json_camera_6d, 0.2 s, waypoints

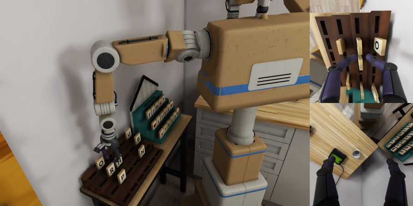R 431 -340 1188, 6 86 51, -98 14 -12, 126, tips 0 -74 146, 0 74 147. L -208 262 971, -6 82 56, -88 -30 36, 22, tips 0 19 146, 0 -19 147. Base. Camera 1646, -6 -86 -51
{"right": {"position": [0.431, -0.340, 1.188], "rotation": [0.177, 0.493, -0.852, -0.982, 0.144, -0.120], "gripper": 0.126, "thumb": [0.000, -0.074, 0.146], "index": [0.000, 0.074, 0.147]}, "left": {"position": [-0.208, 0.262, 0.971], "rotation": [-0.467, 0.477, -0.745, -0.883, -0.305, 0.358], "gripper": 0.022, "thumb": [0.000, 0.019, 0.146], "index": [0.000, -0.019, 0.147]}, "base": [0.000, 0.000, 0.000]}

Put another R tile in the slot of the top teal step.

{"right": {"position": [0.431, -0.340, 1.187], "rotation": [0.177, 0.493, -0.852, -0.982, 0.143, -0.121], "gripper": 0.126, "thumb": [0.000, -0.074, 0.146], "index": [0.000, 0.074, 0.147]}, "left": {"position": [-0.215, 0.274, 0.962], "rotation": [-0.465, 0.477, -0.746, -0.883, -0.305, 0.355], "gripper": 0.022, "thumb": [0.000, 0.020, 0.146], "index": [0.000, -0.019, 0.147]}, "base": [0.000, 0.000, 0.000]}
